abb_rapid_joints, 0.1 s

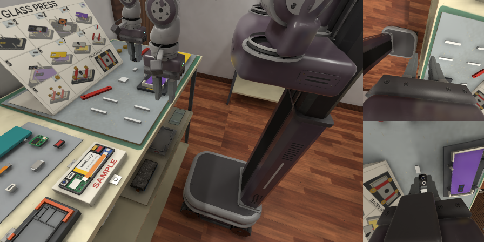R joints -19 54 21 64 0 41 110, 534 -24 918, 2 0 -100, -100 0 -2, 20. L joints 11 16 37 124 2 4 -103, 299 233 949, -1 0 -100, 100 0 -1, 30. Torso joints 796. Base. Camera 141 636 1253, 18 -71 -68, -95 -30 6
T_ROB_R: MoveAbsJ [-19.3,53.7,20.8,63.7,-0.5,40.8,109.6], vmax, fine, tool0;
T_ROB_R: g_MoveTo 19.7;
T_ROB_L: MoveAbsJ [10.7,15.8,36.6,123.8,2.0,4.2,-102.6], vmax, fine, tool0;
T_ROB_L: g_MoveTo 30.3;
Set_torso [795.6];
Set_base [0.0,0.0,0.0];

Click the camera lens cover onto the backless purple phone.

T_ROB_R: MoveAbsJ [-24.2,46.8,24.0,70.9,-0.5,37.7,114.4], vmax, fine, tool0;
T_ROB_R: g_MoveTo 0.0;
T_ROB_L: g_MoveTo 29.8;
Set_base [-0.2,-0.1,0.0];
